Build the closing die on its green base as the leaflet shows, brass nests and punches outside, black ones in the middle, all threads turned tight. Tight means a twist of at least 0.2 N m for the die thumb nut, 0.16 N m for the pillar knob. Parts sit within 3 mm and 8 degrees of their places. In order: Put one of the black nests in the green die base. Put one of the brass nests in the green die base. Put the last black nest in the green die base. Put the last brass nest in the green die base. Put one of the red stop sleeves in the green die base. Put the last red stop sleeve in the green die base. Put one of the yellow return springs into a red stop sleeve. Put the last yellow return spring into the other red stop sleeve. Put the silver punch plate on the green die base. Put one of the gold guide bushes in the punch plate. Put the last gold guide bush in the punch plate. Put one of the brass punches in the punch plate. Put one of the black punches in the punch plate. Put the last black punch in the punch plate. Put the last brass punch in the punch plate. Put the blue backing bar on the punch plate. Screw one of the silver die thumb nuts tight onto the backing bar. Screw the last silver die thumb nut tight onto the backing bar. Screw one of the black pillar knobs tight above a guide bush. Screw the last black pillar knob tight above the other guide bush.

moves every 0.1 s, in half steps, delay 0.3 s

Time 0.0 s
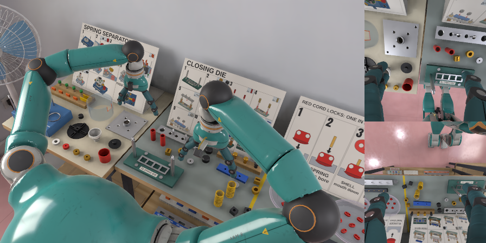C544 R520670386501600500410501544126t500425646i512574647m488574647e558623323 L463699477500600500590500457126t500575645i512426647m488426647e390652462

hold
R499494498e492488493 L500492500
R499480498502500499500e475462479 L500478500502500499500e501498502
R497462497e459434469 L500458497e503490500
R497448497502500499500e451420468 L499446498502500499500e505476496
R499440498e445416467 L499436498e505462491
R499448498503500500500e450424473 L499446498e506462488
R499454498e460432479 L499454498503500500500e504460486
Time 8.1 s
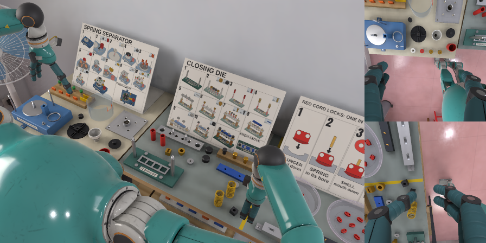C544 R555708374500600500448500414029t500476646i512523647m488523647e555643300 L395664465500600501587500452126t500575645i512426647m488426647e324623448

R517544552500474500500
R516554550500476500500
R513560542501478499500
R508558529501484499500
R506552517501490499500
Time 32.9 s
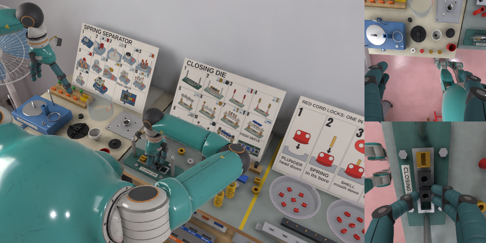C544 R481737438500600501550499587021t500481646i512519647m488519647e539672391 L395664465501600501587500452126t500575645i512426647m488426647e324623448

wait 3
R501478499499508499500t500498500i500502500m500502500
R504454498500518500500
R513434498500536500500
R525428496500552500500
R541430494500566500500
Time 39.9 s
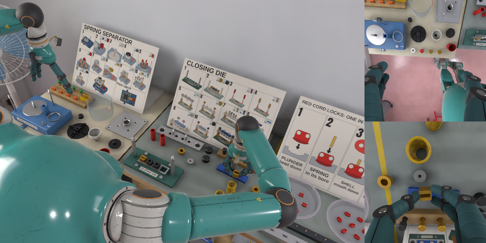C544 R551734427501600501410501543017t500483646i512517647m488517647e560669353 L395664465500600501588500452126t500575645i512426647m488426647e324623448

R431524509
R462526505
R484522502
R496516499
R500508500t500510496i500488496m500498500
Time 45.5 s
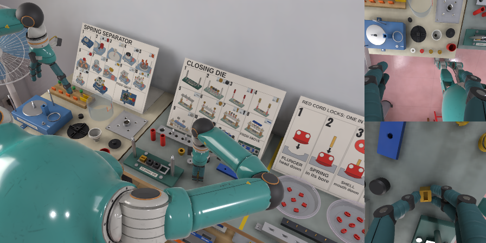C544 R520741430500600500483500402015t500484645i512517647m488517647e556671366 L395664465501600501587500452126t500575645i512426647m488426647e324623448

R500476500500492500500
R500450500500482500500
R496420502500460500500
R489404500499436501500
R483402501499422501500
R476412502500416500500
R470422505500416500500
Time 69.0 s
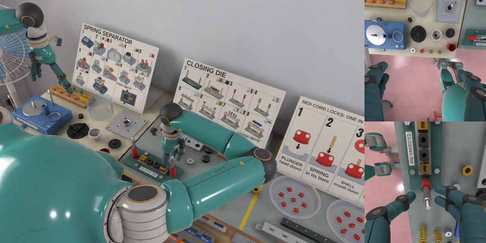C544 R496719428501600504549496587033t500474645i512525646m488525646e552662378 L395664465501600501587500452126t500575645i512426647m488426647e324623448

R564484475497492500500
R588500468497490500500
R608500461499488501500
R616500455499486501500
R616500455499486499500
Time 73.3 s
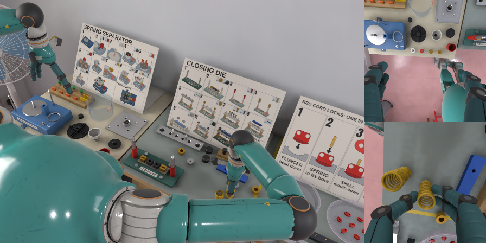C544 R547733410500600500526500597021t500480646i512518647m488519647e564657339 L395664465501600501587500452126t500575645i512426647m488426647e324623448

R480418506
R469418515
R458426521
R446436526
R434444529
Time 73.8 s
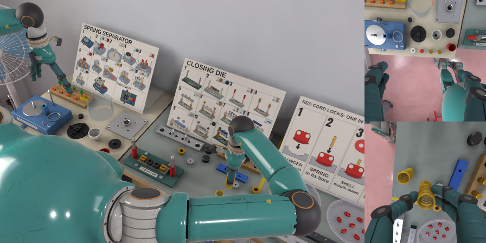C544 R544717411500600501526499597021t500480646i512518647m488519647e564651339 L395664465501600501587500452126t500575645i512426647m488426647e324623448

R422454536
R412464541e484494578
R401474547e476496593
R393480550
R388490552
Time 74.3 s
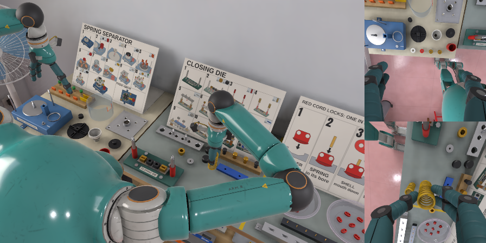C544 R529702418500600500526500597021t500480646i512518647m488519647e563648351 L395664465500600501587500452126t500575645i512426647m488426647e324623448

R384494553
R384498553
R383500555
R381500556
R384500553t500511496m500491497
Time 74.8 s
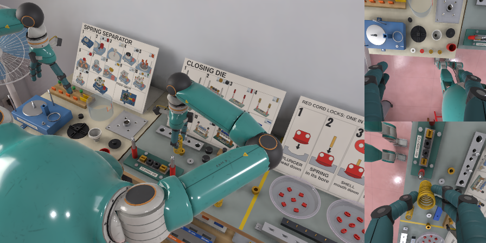C544 R497698433500600500526500597021t500480646i512518647m488519647e552648379 L395664465500600501587500452126t500575645i512426647m488426647e324623448

R393500550t500512495i500492497m500490496
R408500542t500513495i500491497m500489496
R434502529t500514495i500490497m500488496
R459504517t500513495
R483504509
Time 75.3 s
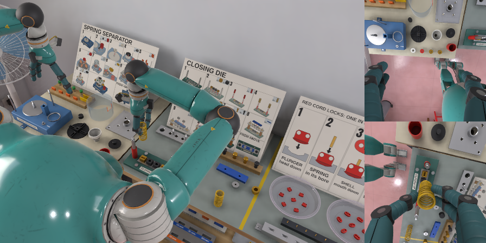C544 R469698446500600500526500597021t500481646i512518647m488519647e529648403 L395664465500600501587500452126t500575645i512426647m488426647e324623448

hold
R500500500
hold
hold
R500506500501500499500
R499512499
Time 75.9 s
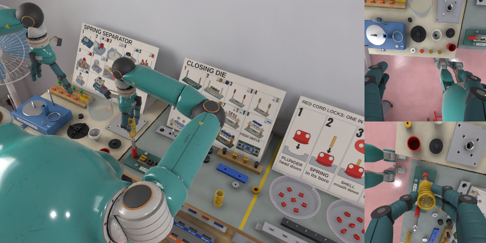C544 R459698450499600500526500597020t500481645i512518647m488519647e520648409 L395664465501600501587500452126t500575645i512426647m488426647e324623448

R499516499
R500516500
R500516500
R500516500
R501522499
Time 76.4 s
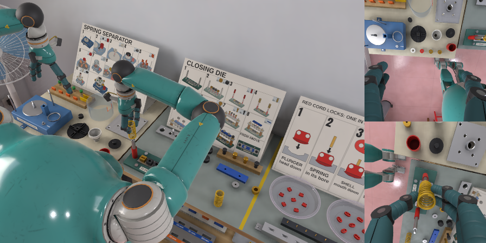C544 R459701450500600501526499597020t500481645i512518647m488519647e520649409 L395664465501600501587500452126t500575645i512426647m488426647e324623448

R501528499
R500538500
R499548501
R500554500501500499500
R501552501
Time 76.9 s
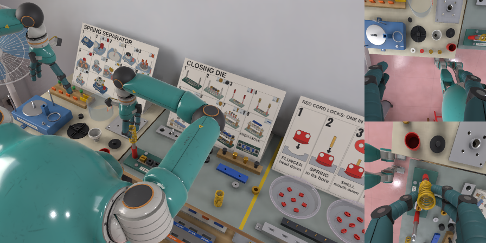C544 R459707450500600501526499597020t500481645i512518647m488519647e521652409 L395664465501600501587500452126t500575645i512426647m488426647e324623448

R500552500
R500552500
R501546501
R501538501
R500526500
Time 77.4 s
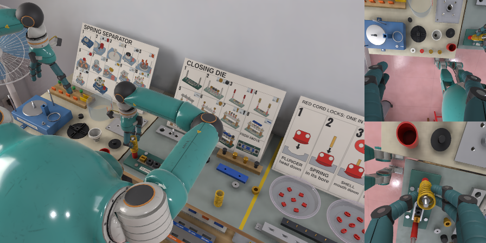C544 R459722450501600501526499597020t500481645i512518647m488519647e520660408 L395664465501600501587500452126t500575645i512426647m488426647e324623448

R500516500
R500508500
hold
hold
Rt500507498i500495498m500494498
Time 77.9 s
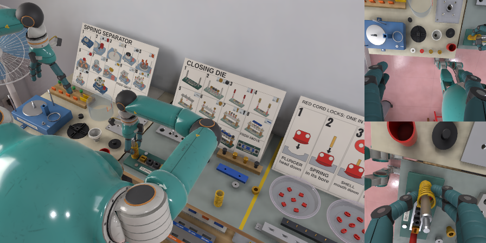C544 R459729450501600501526499597020t500481645i512518647m488519647e520664408 L395664465501600501587500452126t500575645i512426647m488426647e324623448

Rt500499500i500499500m500499500
Rt500498500i500501500m500501500
Rt500497500i500503500m500503500
Rt500497500i500504500m500504500
Rt500496500i500505500m500505500
Rm500503500
Rt500499500
hold
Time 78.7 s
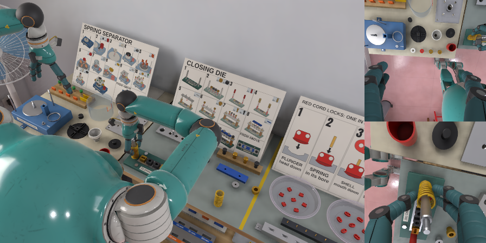C544 R459729450501600501526499597026t500478646i512520647m488521647e520665408 L395664465500600501587500452126t500575645i512426647m488426647e324623448

hold
R500476500t500499500i500501500
R500450500
R503420500
R507400496
R518396487499500501500
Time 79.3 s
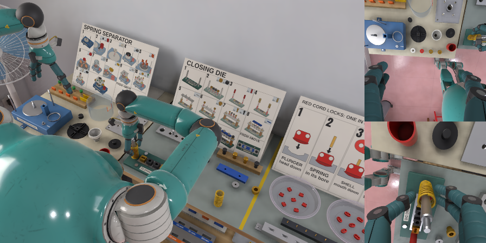C544 R459728450501600501526499597033t500475646i512524647m488525647e520664408 L395664465500600501587500452126t500575645i512426647m488426647e324623448

R532410478
R549442469
R565472460
R583492446
R598498436
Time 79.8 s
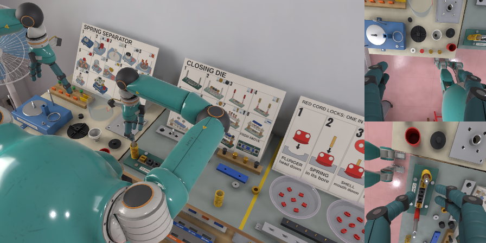C544 R463704448500600502526498597034t500474646i512525647m488525647e525650406 L395664465501600501588500452126t500575645i512426647m488426647e324623448

R605500432
R608502432497500500500
R608504432
R605506432
R604512433499500501500
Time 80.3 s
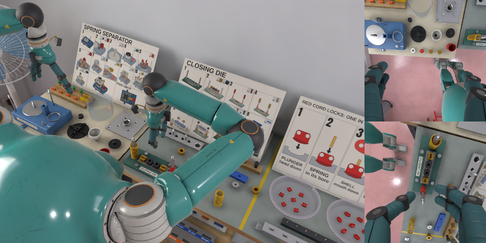C544 R483700435500600502526498597034t500474646i512525647m488525647e546649388 L395664465501600501587500452126t500575645i512426647m488426647e324623448

R603518435
R596526439
R586534444
R572544452
R562554460
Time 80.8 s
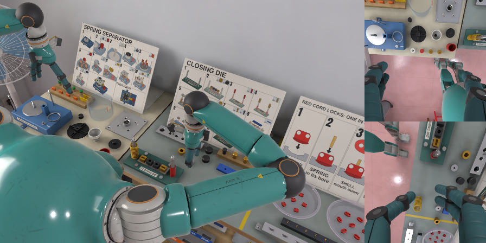C544 R512702417499600501526499597034t500474646i512525647m488525647e562648356 L395664465501600501587500452126t500575645i512426647m488426647e324623448

R549564472
R536568479
R521564487e500514489
R508552494
R501528499
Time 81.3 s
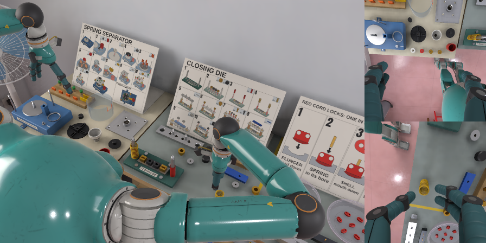C544 R532713403499600500526500597034t500474646i512525647m488525647e564648335 L395664465501600501588500452126t500575645i512426647m488426647e324623448

hold
hold
R500500500
R500502500
R500514500499500499500
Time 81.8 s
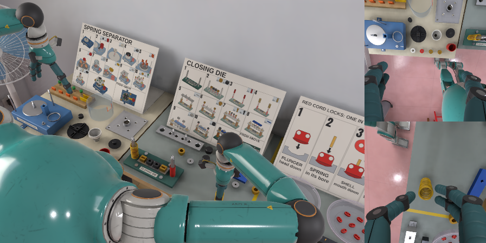C544 R536726401499600500525500597034t500474646i512525647m488525647e564651333 L395664465501600501587500452126t500575645i512426647m488426647e324623448

R500526500
R500532500
R500528500
R500516500
hold
hold
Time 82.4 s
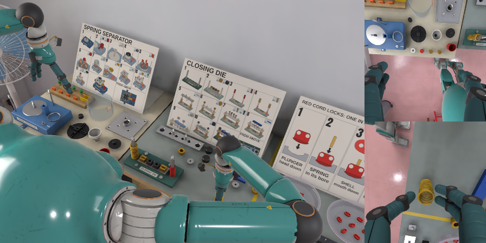C544 R536731401500600500525500597034t500474646i512525647m488525647e564654334 L395664465501600501587500452126t500575645i512426647m488426647e324623448

Rt500505500i500495500m500495500
Rm500494500
Rt500505500i500494500m500494500
Rt500505500i500494500m500494500
Rt500503500i500494500m500498500
Rt500502499i500499499m500497499
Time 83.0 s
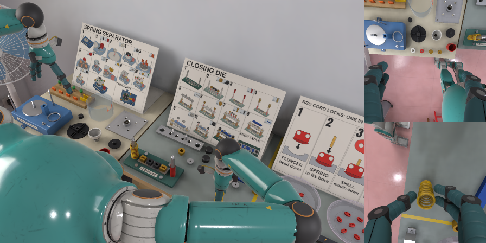C544 R536733401500600500525500597030t500476646i512523647m488523647e564655335 L395664465501600501587500452126t500575645i512426647m488426647e324623448

Rt500506497i500496498m500494497
Rt500511496i500493497m500490497
Rt500514495i500490497m500489496
hold
hold
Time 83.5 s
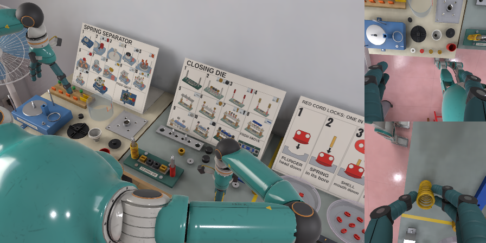C544 R536732401500600500525500597023t500479646i512519647m488519647e564655335 L395664465501600501587500452126t500575645i512426647m488426647e324623448

R500480500i500491497
R499454501
R494424503
R489408506
R479406513
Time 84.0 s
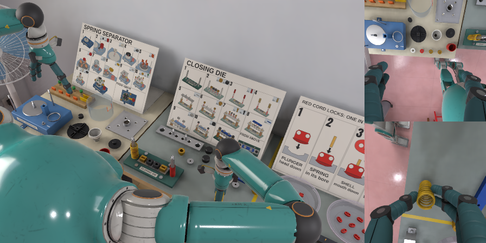C544 R536731401500600500525500597020t500480645i512518646m488518647e564654334 L395664465500600501587500452126t500575645i512426647m488426647e324623448

R471412522
R458426530
R450440536
R439456544e492494575
R429470552500502500500
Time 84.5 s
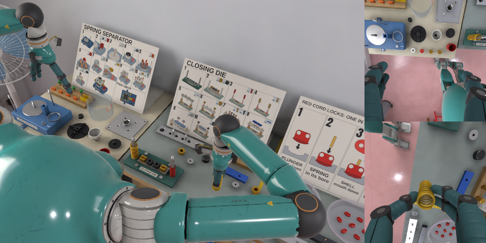C544 R532708404500600500526500597020t500480645i512518646m488518647e564645337 L395664465500600501587500452126t500575645i512426647m488426647e324623448

R418486561
R411498565
R413500564
R421500555
R442502539
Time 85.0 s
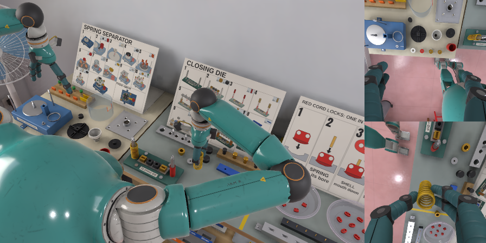C544 R517698414500600500526500596020t500480645i512518646m488518647e561645358 L395664465500600501588500452126t500575645i512426647m488426647e324623448

R465504525
R483504512
hold
R500500500
hold
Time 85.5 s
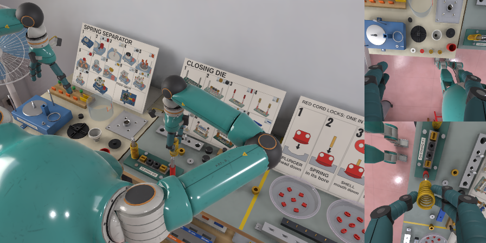C544 R497698429500600500526500596020t500480645i512518646m488518647e551648380 L395664465500600501587500452126t500575645i512426647m488426647e324623448

hold
R501506499
R503512497
R501516499
R500516500
R500516500
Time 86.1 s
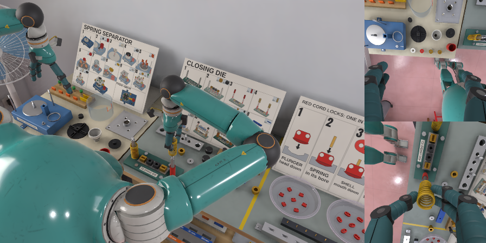C544 R496699429500600500526500596020t500480645i512518646m488518647e551649380 L395664465501600501587500452126t500575645i512426647m488426647e324623448

R500516500501498501500
R500520500
R500528500
R499538499
R500548500
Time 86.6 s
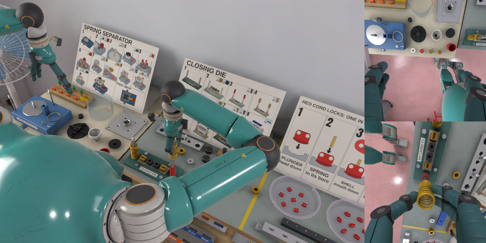C544 R496703429500600500526500597020t500480645i512518646m488518647e552651379 L395664465501600501588500452126t500575645i512426647m488426647e324623448

R500552500
R500554500
R500552500e500522497
R500552500
R501544501
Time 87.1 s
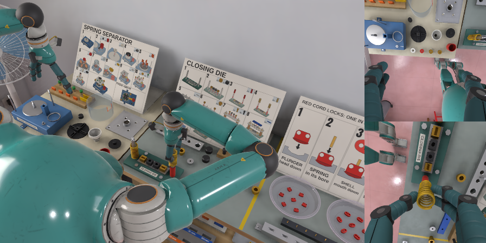C544 R496714429499600500526500597020t500480645i512518646m488518647e552658379 L395664465501600501588500452126t500575645i512426647m488426647e324623448

R501536501
R500526500
R499518499
R500508500
hold
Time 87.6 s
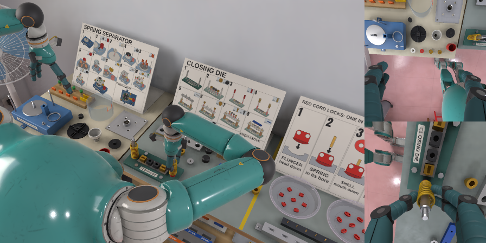C544 R496727429499600501526500597020t500480645i512518646m488518647e551664378 L395664465501600501587500452126t500575645i512426647m488426647e324623448

hold
Rt500510497i500493498m500492498
Rt500503499i500498499m500497499
Rt500499500i500501500m500501500
Rt500498500i500502500m500502500
Rt500497500i500503500m500503500
Rt500496500i500504500m500504500
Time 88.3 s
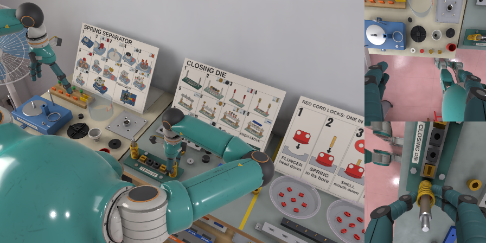C544 R496729429499600501526499597022t500479645i512519647m488519647e551665378 L395664465501600501588500452126t500575645i512426647m488426647e324623448

hold
Rt500499500i500503500m500503500
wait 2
R500478500t500496500i500504500m500504500
R499454501500504500500t500488500i500512500m500512500
R500434508500526500500t500487500i500513500m500513500
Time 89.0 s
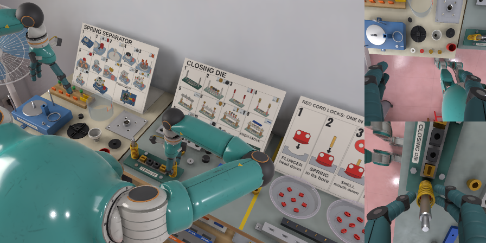C544 R496729429499600501526499597031t500475646i512524647m488524647e551665378 L395664465501600501587500452126t500575645i512426647m488426647e324623448

R502424516500552500500
R504432528500568500500
R506454541500576500500
R506476549500580500500
R506492552500582500500
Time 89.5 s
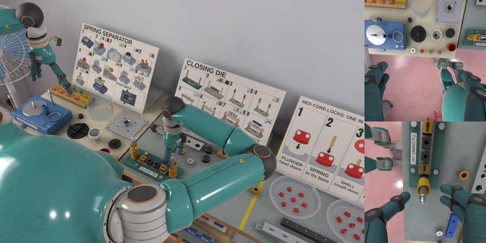C544 R496716431499600501544499590055t500463646i512535647m488536647e551658380 L395664465501600501587500452126t500575645i512426647m488426647e324623448

R507500551500582500500
R506504549501580499500
R506504547501580499500
R507506545500580500500
R506508544500582500500
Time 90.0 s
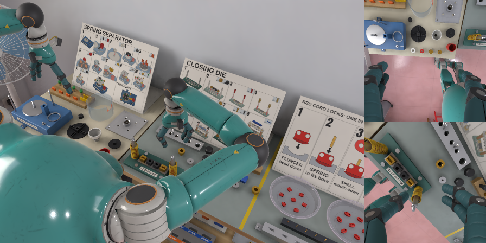C544 R498710443500600500593500536058t500462646i512537647m488537647e546656387 L395664465500600501588500452126t500575645i512426647m488426647e324623448

R504510542501582499500
R506510544503580500500
R506512544503580500500
R506516541501580499500
R506520541500580500500
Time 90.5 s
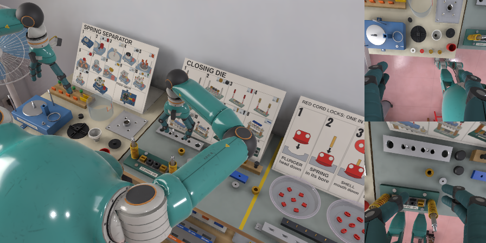C544 R499712456501600500592499462058t500462646i512537647m488537647e540657394 L395664465500600501587500452126t500575645i512426647m488426647e324623448

R506524541501582501500
R506528541503580500500
R505536538501582499500
R505542535501582499500
R504554531503580500500
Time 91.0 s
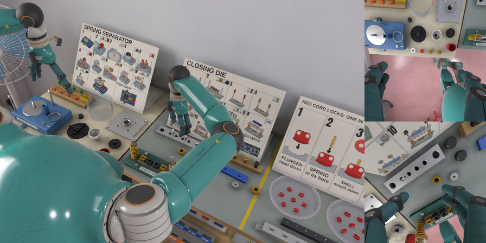C544 R501717467500600500541500409058t500462646i512537647m488537647e533660400 L395664465500600501587500452126t500575645i512426647m488426647e324623448

R502560524503576500500
R500560514500560500500
R502546507500540500500
R501526501501520499500
R500510500503508500500
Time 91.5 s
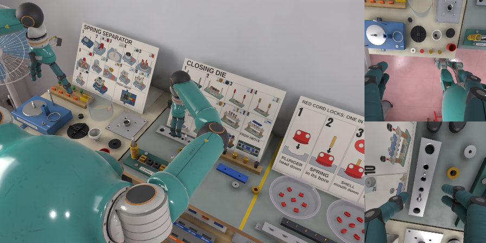C544 R502730476500600500468500405058t500462646i512537647m488537647e524666405 L395664465500600501587500452126t500575645i512426647m488426647e324623448

hold
hold
R500508500500498500500
R500518500497498500500
R500524500
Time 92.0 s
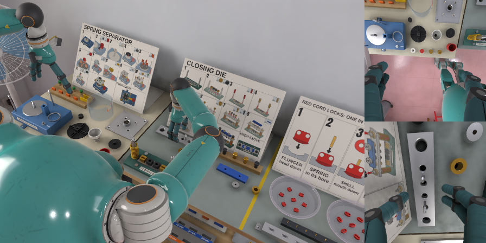C544 R502736477500600501450501414058t500462646i512537647m488537647e522670405 L395664465501600501587500452126t500575645i512426647m488426647e324623448

R499522499
R497522494
R495520490
R497512494
hold
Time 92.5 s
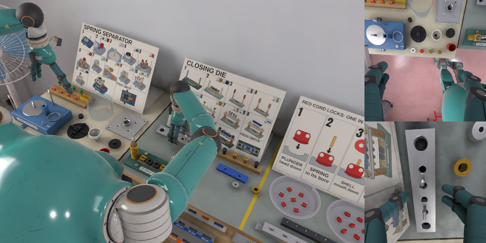C544 R502740477500600499450499413058t500462646i512537647m488537647e520672405 L395664465501600501588500452126t500575645i512426647m488426647e324623448

R499502499i500496500m500496500
Ri500495500m500495500
Ri500495500m500495500
Ri500495500m500495500
Ri500495500m500495500
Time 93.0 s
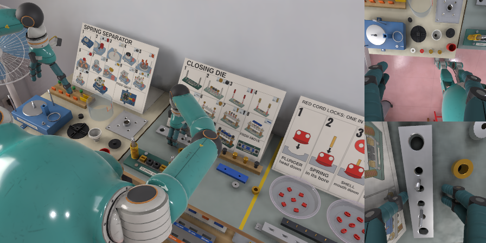C544 R501743475500600499451499413058t500461646i512536647m488536647e521673405 L395664465501600501587500452126t500575645i512426647m488426647e324623448

Ri500495500m500495500
Ri500495500m500495500
Ri500495500m500495500
Ri500495500m500495500
Ri500495500m500494500
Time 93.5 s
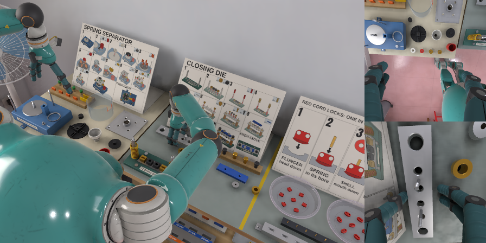C544 R501743475500600499451499413053t500461646i512528647m488533647e521673405 L395664465501600501587500452126t500575645i512426647m488426647e324623448

Ri500495500
Ri500495500m500494500
Ri500495500m500494500
Ri500495500
Ri500499500m500494500
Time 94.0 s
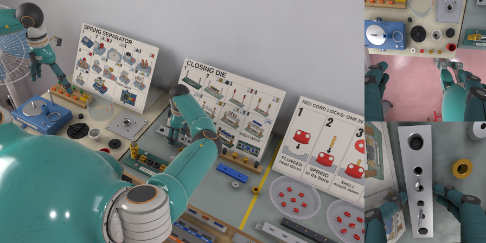C544 R501743475500600499451499413047t500461646i512521647m488528647e521673405 L395664465501600501587500452126t500575645i512426647m488426647e324623448

Rm500494500
Rm500494500
Rm500494500
Rm500494500
Rt500505500i500495499m500496499
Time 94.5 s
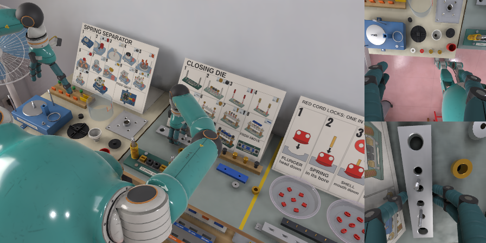C544 R501743475500600499450499413042t500461646i512520647m488521647e521673405 L395664465501600501587500452126t500575645i512426647m488426647e324623448

Rt500515497i500489496m500490496
Rt500524494i500483493m500484493
Rt500526494i500482493m500482493
Rt500526494i500481493m500482493
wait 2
R500480500
R500456500
R497426497
R493410490
